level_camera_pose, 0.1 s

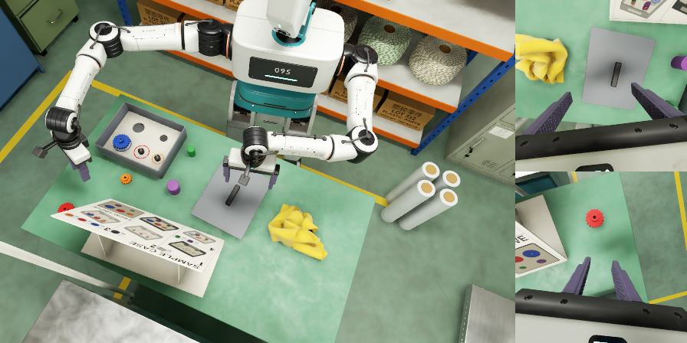R -489 1074 470, -14 98 -14, -69 0 72, 46. L 56 1024 434, 0 100 0, -99 0 14, 128. Base. Camera 1171, 7 91 42, 100 -8 0
R378768368486598486431500572046 L514756359500600500401500514128 B500500500

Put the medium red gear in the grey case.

R371769356482596480426500568046 L514756358500600500401500514128
